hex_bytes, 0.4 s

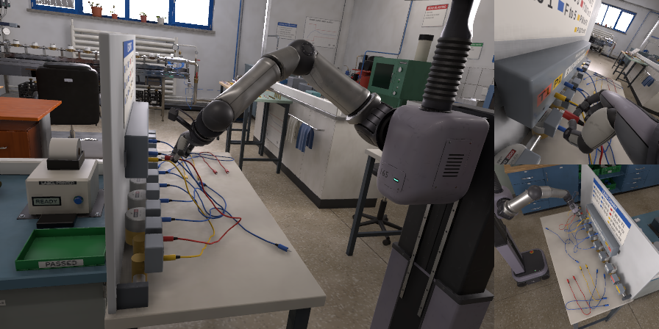R -165 298 841, -50 86 -9, -17 0 99, 2, tips 15 28 90, 16 47 92, 5 38 52, -9 36 47. Base. Camera 1352, 3 32 95, 99 -10 0

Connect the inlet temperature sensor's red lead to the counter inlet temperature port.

80381190F800800800FFF800800800800800800800800800800800800800800800
